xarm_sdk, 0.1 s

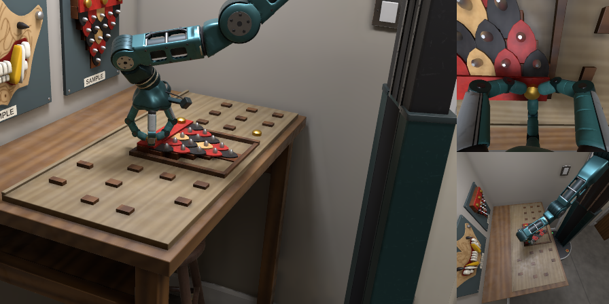R 503 -37 45, 1 0 -100, 78 63 0, 21, tips 0 -20 136, 16 9 135, -16 9 136. Base. Camera 336 1295 601, -2 -92 -39, -100 -1 7
arm.set_servo_cartesian([503.1, -37.1, 44.8, 179.7, 0.3, 129.0])
arm.set_gripper_position(123)
arm.move_thumb(0.0, -20.1, 135.8)
arm.move_index(16.0, 9.2, 135.3)
arm.move_middle(-15.8, 9.1, 136.0)
base.move(0.0, 0.0, 0.0)

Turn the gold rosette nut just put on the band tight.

arm.set_servo_cartesian([501.9, -38.0, 45.7, 179.7, 0.3, 101.0])
arm.set_gripper_position(39)
arm.move_thumb(0.0, -7.0, 127.4)
arm.move_index(0.0, 0.3, 123.2)
arm.move_middle(0.5, -0.1, 122.7)
